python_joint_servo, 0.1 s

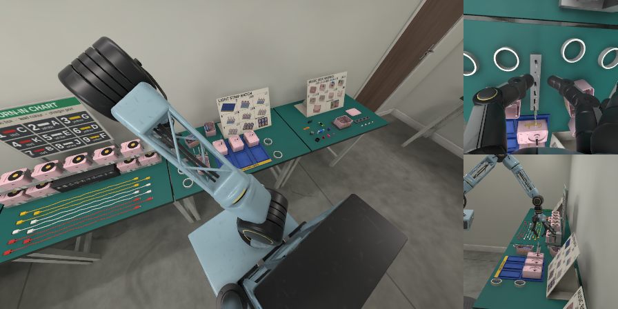R joints -34 42 -31 109 36 32 -7, 706 102 925, 10 -2 -99, 97 -22 11, 22, tips 0 -24 175, 30 124 157, 0 22 178, -30 122 159. Torso joints 556. Camera 1 161 1700, 49 -34 -80, -57 -82 0
arm.servo_j([-0.590, 0.737, -0.543, 1.907, 0.627, 0.559, -0.122])
arm.gripper.move(0.022)
arm.move_thumb(0.000, -0.024, 0.175)
arm.move_index(0.030, 0.124, 0.157)
arm.move_middle(0.000, 0.022, 0.178)
arm.move_ring(-0.030, 0.122, 0.159)
torso.move(0.556)

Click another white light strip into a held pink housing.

arm.servo_j([-0.556, 0.779, -0.490, 1.912, 0.661, 0.497, -0.149])
arm.gripper.move(0.019)
arm.move_thumb(0.000, -0.022, 0.176)
arm.move_middle(0.000, 0.018, 0.178)
arm.move_ring(-0.030, 0.126, 0.156)
